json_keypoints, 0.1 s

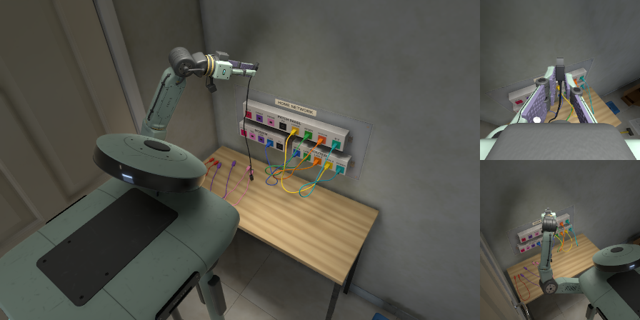R 662 103 646, 84 -40 -37, -43 -90 0, 15. Base. Camera -167 -499 1123, 59 48 -65, 59 -81 -6
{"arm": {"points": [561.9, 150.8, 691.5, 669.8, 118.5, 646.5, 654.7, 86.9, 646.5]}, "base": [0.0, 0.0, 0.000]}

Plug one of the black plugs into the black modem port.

{"arm": {"points": [557.2, 121.6, 691.7, 659.6, 76.9, 646.7, 650.0, 59.4, 646.7]}, "base": [-0.2, 0.0, 0.000]}
